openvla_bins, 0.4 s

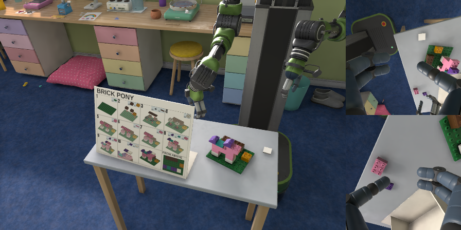R 98 -8 1152, 4 79 61, 37 56 -74, 43, tips 0 -30 129, 12 30 131, -12 30 131. L 440 -80 996, 5 76 65, -61 54 -58, 43, tips 0 31 130, 12 -29 131, -12 -29 131. Base. Camera 848, -5 -76 -65

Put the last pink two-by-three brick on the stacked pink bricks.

111 126 165 127 190 180 87 128 128 128 128 128 128 128 128 128 128 128 128 128 128 128 88 128 128 128 128 128 128 128 128 128 128 128 128
